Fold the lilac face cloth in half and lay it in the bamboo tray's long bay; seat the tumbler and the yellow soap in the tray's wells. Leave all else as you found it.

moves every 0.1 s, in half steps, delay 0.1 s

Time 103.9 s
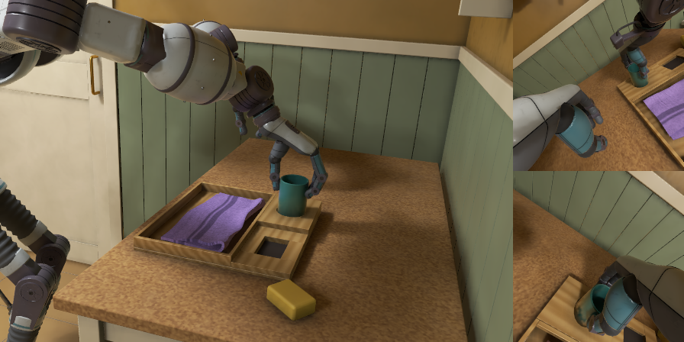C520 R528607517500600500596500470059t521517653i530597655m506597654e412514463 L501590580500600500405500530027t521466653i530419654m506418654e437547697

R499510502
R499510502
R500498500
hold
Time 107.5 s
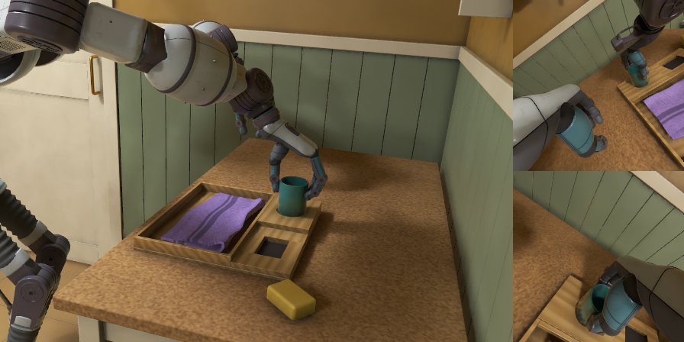C520 R528608517500600500596500470059t521517653i530597655m506596654e413514463 L501590580500600500405500530027t521466653i530419654m506418654e437547697

R500498500
hold
hold
R500500500
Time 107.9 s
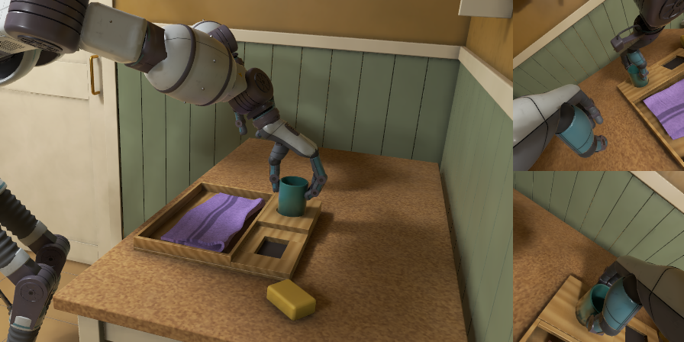C520 R528608517500600500596500470059t522517653i530597655m506596654e413514463 L501590580500600500405500530027t521466653i530419654m506418654e437547697

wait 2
R500500500t501515498i500491499m500496499
Rt500503500i500498500m500499500
Rt500499500i500501500m500501500
hold
Rt500500499i500501500m500501500
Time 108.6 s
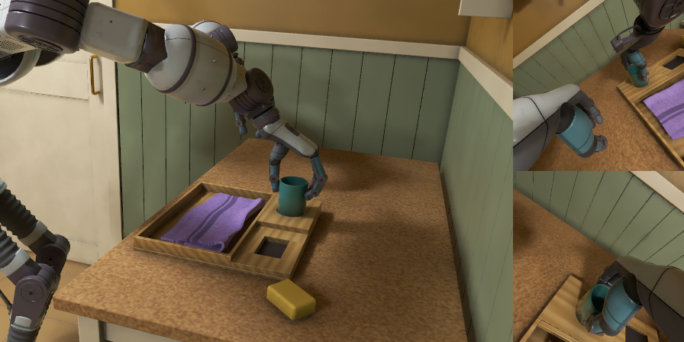C520 R528608517500600500596500470061t522516653i530597655m506597654e413514463 L501590580500600500405500530027t521466653i530419654m506418654e437547697

Rt500499500i500501500m500501500
Rt500497500i500504500m500504500
Rt500497500i500505500m500505500
hold
Rt499500500i500501500
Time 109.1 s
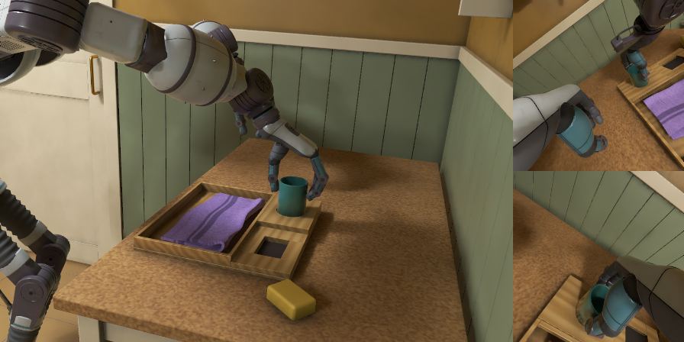C520 R528608517500600500596500470070t522512653i530603655m505602654e413514463 L501590580500600500405500530027t521466653i530419654m506418654e437547697

R500496500t499500500i500502500m500503500
R500486500t500496500i500505500m500506500
R501466498t500495500i500506500m500506500
R499438491500496500500
R498424476500490500500t500502500i499500500m500500501
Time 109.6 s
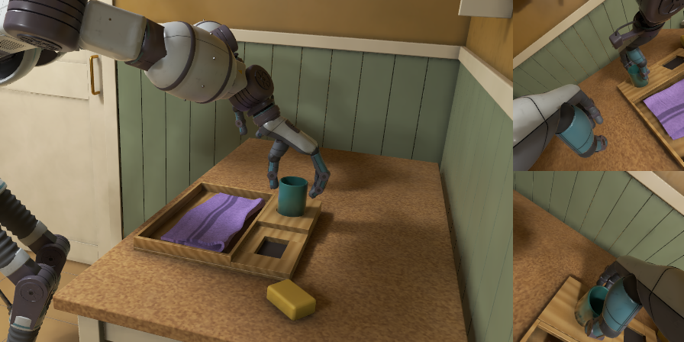C520 R528606517500600500595500470076t521510653i530607655m505606654e412513463 L501590580500600500405500530027t521466653i530419654m506418654e437547697

R495440447500478500500t500509500i500495500m500497500
R494468421500468500500t500503500i500498500m500498500
R493490402500462500500t500502500e437532450
R494498394501462498500t500498500i500499500m500499500e438538452
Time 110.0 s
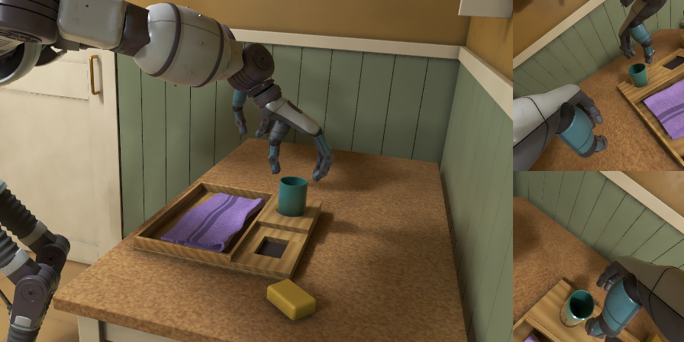C520 R527594508500600499599500484073t521513653i530606655m505606654e403511457 L501590580500600500405500530027t521466653i530419654m506418654e437547697

R491502388500462500500e441540458
R491498384500464500500
R489500381500464500500
R491500382501464498500
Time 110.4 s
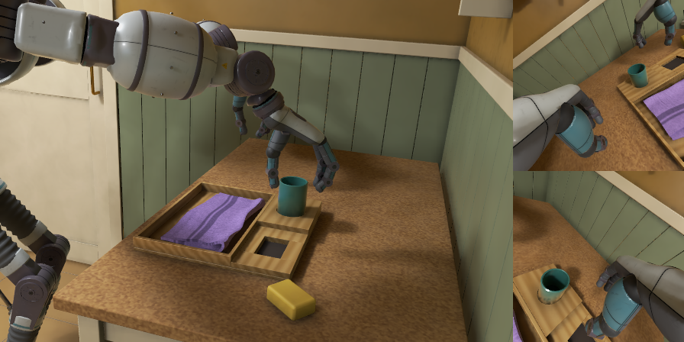C520 R525593486500600500599500510073t521511653i530605655m505606654e392519449 L501590580500600500405500530027t521466653i530419654m506418654e437547697

R492502380500464500500
R492504380500466500500
R492512385500468500500
R491528388498470499500
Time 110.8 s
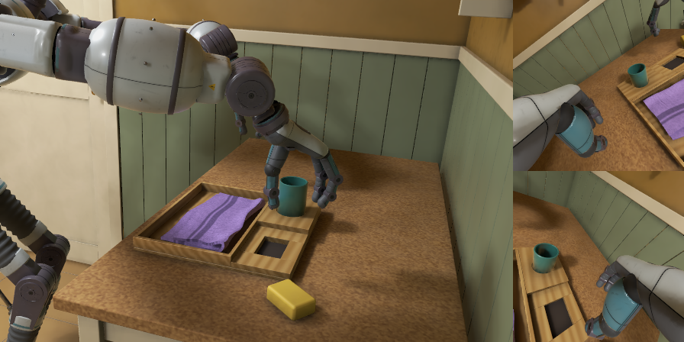C520 R523593462500600501594500535073t521511653i530605655m505606654e388523446 L501590580500600500405500530027t521466653i530419654m506418654e437547697

R492550397497474501500
R493568408499480502500
R496576422500486500500
R495572437498490499500
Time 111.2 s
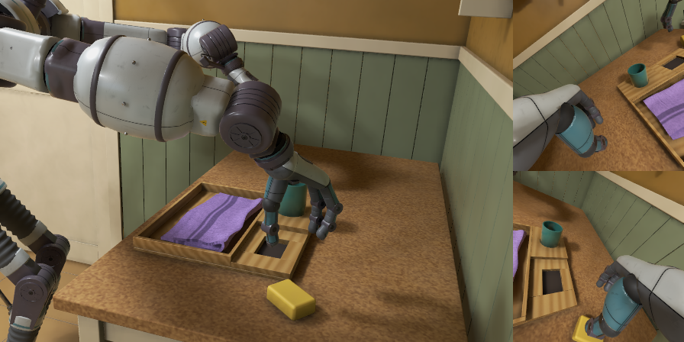C520 R521600444500600501587500550073t521511653i530605655m505606654e393528448 L501590580500600500405500530027t521466653i530419654m506418654e437547697

R497552456
R498530476
R500512489500498500500
hold
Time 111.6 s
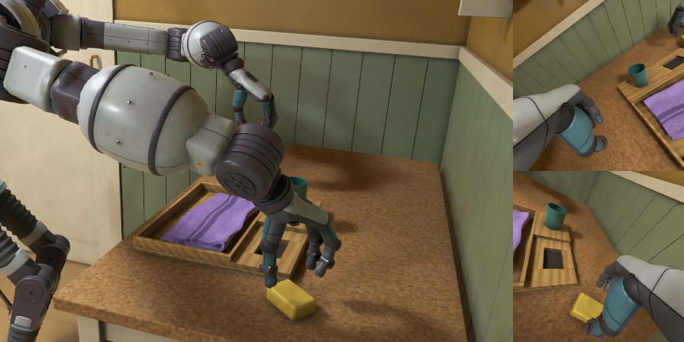C520 R521613432500600501583500555073t521511653i530605655m505606654e399534451 L501590580500600500405500530027t521466653i530419654m506418654e437547697

hold
hold
R498508499
R497518501
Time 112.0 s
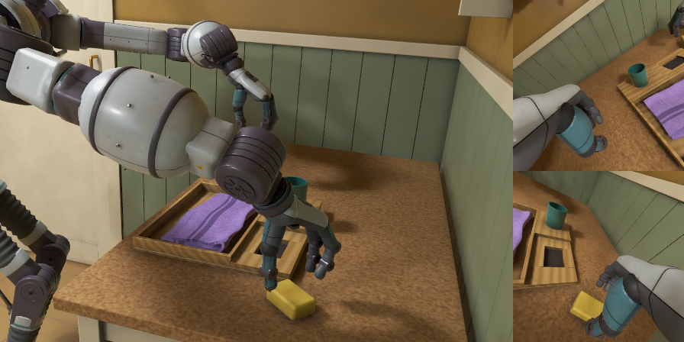C520 R521614431500600501583500556073t521511653i530605655m505606654e399534451 L501590580500600500405500530027t521466653i530419654m506418654e437547697

R497534501497502501500
R499544502t500502500i500499500m500498500
R499540502t500506500i500495500m500495500
R499528502t500509500i500492500m500492500
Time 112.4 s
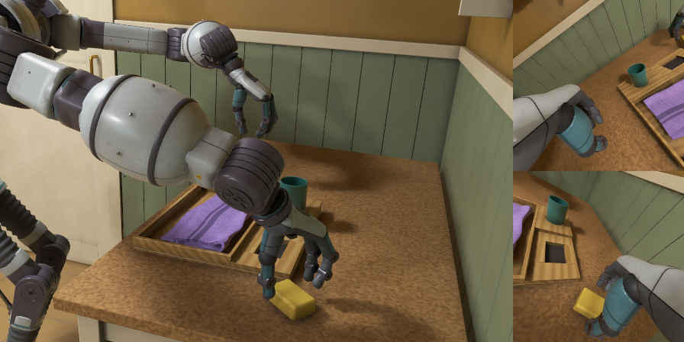C520 R520619431500600500583501555073t521511653i530605655m505605654e400536452 L501590580500600500405500530027t521466653i530419654m506418654e437547697

R499512502t500511500i500490500m500490500
Rt500499500i500499500m501500500
R498500499t500504500i500497500m500499500
Rt500499500i500498500m500499500
